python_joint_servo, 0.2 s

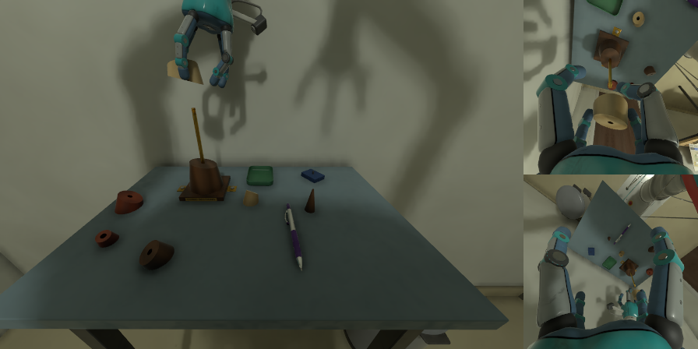R joints 133 48 -89 84 132 -98 -26, 408 -97 431, 0 0 -100, 0 100 0, 126, tips 0 -73 123, 72 0 123, 0 72 123, -72 0 123. L joints 119 35 -113 68 -53 88 -64, 526 166 246, -12 21 -97, -32 -94 -16, 55, tips 0 20 124, 51 0 123, 0 -48 125, -46 0 125. Torso joints 384. Base. Camera 168 12 242, 87 11 -48, 13 -99 0
right.servo_j([2.316, 0.830, -1.550, 1.465, 2.310, -1.712, -0.449])
right.gripper.move(0.126)
right.move_thumb(0.000, -0.073, 0.123)
right.move_index(0.072, 0.000, 0.123)
right.move_middle(0.000, 0.072, 0.123)
right.move_ring(-0.072, 0.000, 0.123)
left.servo_j([2.080, 0.613, -1.971, 1.188, -0.926, 1.541, -1.118])
left.gripper.move(0.055)
left.move_thumb(0.000, 0.020, 0.124)
left.move_index(0.051, 0.000, 0.123)
left.move_middle(0.000, -0.048, 0.125)
left.move_ring(-0.046, 0.000, 0.125)
torso.move(0.384)
base.move(0.000, 0.000, 0.000)

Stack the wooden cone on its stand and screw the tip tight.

left.servo_j([2.062, 0.612, -1.967, 1.205, -0.941, 1.514, -1.129])
left.gripper.move(0.040)
left.move_thumb(0.000, 0.020, 0.123)
left.move_index(0.052, 0.000, 0.123)
left.move_middle(0.000, -0.044, 0.125)
left.move_ring(-0.042, 0.000, 0.125)
